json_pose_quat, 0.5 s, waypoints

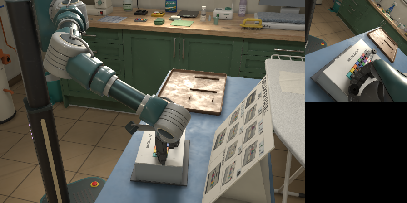R 165 -624 96, 0 1 -100, 42 91 1, 17, tips 15 31 124, 24 63 126, 6 63 126, -10 42 56, -22 42 51. Base. Camera -200 -1265 695, 41 78 -48, 88 -47 -1
{"arm": {"position": [0.165, -0.624, 0.096], "rotation": [0.001, -0.217, -0.976, -0.004], "gripper": 0.017, "thumb": [0.015, 0.031, 0.124], "index": [0.024, 0.063, 0.126], "middle": [0.006, 0.063, 0.126], "ring": [-0.010, 0.042, 0.056], "little": [-0.022, 0.042, 0.051]}, "base": [0.000, 0.000, 0.000]}

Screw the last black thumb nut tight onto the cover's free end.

{"arm": {"position": [0.163, -0.623, 0.095], "rotation": [0.002, -0.717, -0.697, 0.000], "gripper": 0.002, "thumb": [0.019, 0.059, 0.113], "index": [0.021, 0.047, 0.120], "middle": [0.006, 0.048, 0.119], "ring": [-0.011, 0.042, 0.057], "little": [-0.021, 0.042, 0.051]}}
